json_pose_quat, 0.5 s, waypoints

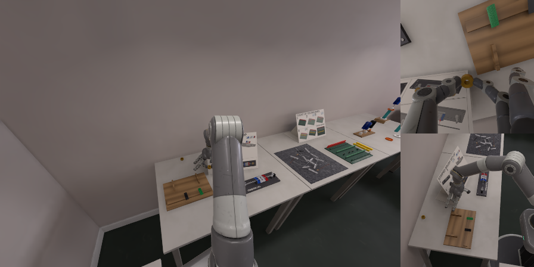R 607 -258 110, 1 0 -100, 48 88 0, 23, tips 0 -25 175, 30 103 173, 0 22 177, -30 108 170. Camera 20 116 850, 75 -38 -55, -45 -89 0
{"arm": {"position": [0.607, -0.258, 0.110], "rotation": [0.004, 0.249, 0.969, 0.001], "gripper": 0.023, "thumb": [0.000, -0.025, 0.175], "index": [0.030, 0.103, 0.173], "middle": [0.000, 0.022, 0.177], "ring": [-0.030, 0.108, 0.170]}}

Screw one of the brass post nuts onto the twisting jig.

{"arm": {"position": [0.451, -0.384, 0.110], "rotation": [0.001, 0.116, 0.993, 0.000], "gripper": 0.008, "thumb": [0.000, -0.015, 0.172], "index": [0.030, 0.108, 0.170], "middle": [0.000, 0.006, 0.171], "ring": [-0.030, 0.107, 0.171]}}
